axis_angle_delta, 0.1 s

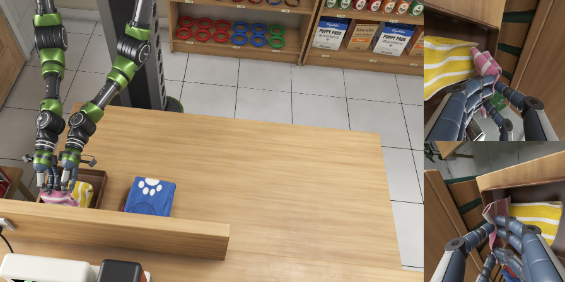R 787 -31 112, 57 15 -81, -82 6 -57, 0, tips 0 -8 144, 12 8 146, -12 8 146. L 784 31 128, 72 -8 -69, 69 14 71, 0, tips 0 8 143, 12 -8 145, -12 -9 146. Base. Camera 1303 588 1356, -55 -6 -83, -17 99 4

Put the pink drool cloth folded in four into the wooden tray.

right position: -1.1 0.0 -0.6; rotation: -0.11 0.26 0.96 0.3; thumb: 0.0 1.8 -0.9; index: 0.0 -1.5 -0.7; middle: 0.0 -1.4 -0.6
left position: -1.0 0.1 -0.4; rotation: 0.03 0.00 1.00 0.3; thumb: 0.0 -1.7 -0.9; index: 0.0 1.2 -0.6; middle: 0.0 1.5 -0.7
base: 0.0 0.0 0.0
